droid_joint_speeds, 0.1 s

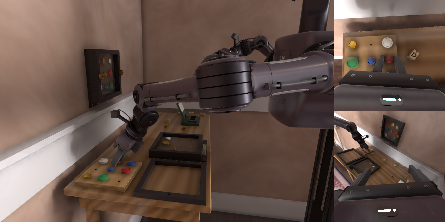R joints 120 137 -73 135 -63 41 -116, 334 -381 350, 80 48 -36, 59 -74 31, 110. L joints 86 32 -99 82 -52 -22 -56, 660 115 33, 54 -10 -84, -18 -98 0, 30. Torso joints 608. Base. Camera 368 771 383, 17 -95 -25, -98 -17 0

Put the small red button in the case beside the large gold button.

[0.00, 0.00, 0.00, 0.00, 0.00, 0.00, 0.00, 0.00, 0.00, 0.00, 0.00, 0.00, 0.00, 0.00, 0.00, 1.00, 0.000, 0.000, 0.000, 0.00]
